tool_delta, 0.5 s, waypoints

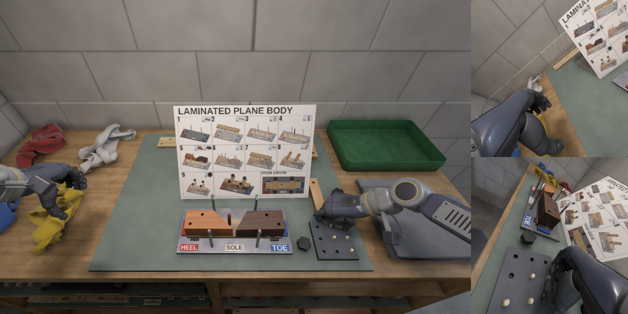R 277 615 312, 0 100 0, -91 -1 42, 6, tips 17 32 106, 18 63 108, 6 43 74, -10 40 66, -22 39 60. L -378 439 288, -1 100 0, 0 0 -100, 66, tips 15 -6 124, 20 -87 125, 4 -88 125, -13 -88 122, -28 -90 109. Base. Head 0 46. Camera 643, 0 72 69, 100 0 0

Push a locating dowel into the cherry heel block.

R500499504500500500494t500504500i501489500m500500501r500499500l500500500 L500500500500500500499t500500500i500500500m500500500r500500500l500500500 B500500500
